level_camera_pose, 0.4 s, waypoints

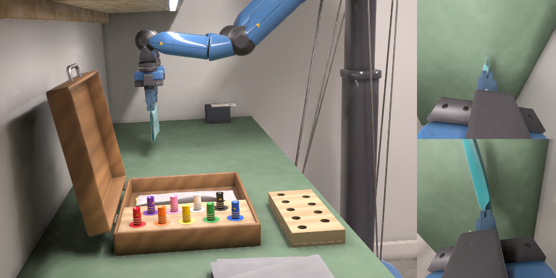R -221 268 1926, 0 100 0, -100 0 -5, 3. L -210 268 1727, 0 100 0, -100 0 -5, 2. Base. Camera 449, -1 22 98, 100 4 0
R445567732500600500400500495003 L448567682500600500400500495002 B500500500

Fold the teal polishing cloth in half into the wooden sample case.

R445567732500600499400500496005 L448567682500600500400500495001 B496511495
